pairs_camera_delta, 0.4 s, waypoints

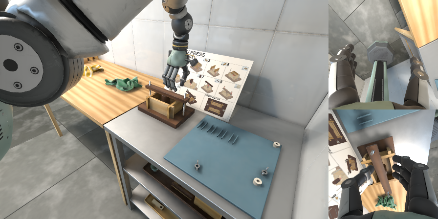R 55 -109 696, -4 85 53, -76 32 -56, 43, tips 0 -31 145, 23 30 146, 0 29 146, -23 29 146. L -499 -80 649, -1 83 55, 98 -12 19, 126, tips 0 76 145, 23 -74 147, 0 -74 147, -23 -74 147. Base. Camera 483, 0 -83 -55

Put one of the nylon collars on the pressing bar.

R: position x=+60 y=+67 z=-64 rotation rx=+0.0 ry=+12.8 rz=+7.7 grip=-5 thumb thumb_x=+0 thumb_y=+5 thumb_z=-1 index index_x=+0 index_y=-2 index_z=+0 middle middle_x=+0 middle_y=-2 middle_z=+0 ring ring_x=+0 ring_y=-2 ring_z=+0 | L: position x=+0 y=+0 z=+0 rotation rx=+0.1 ry=+0.0 rz=+0.0 | base forward=+0 left=+0 turn_left=+0.0
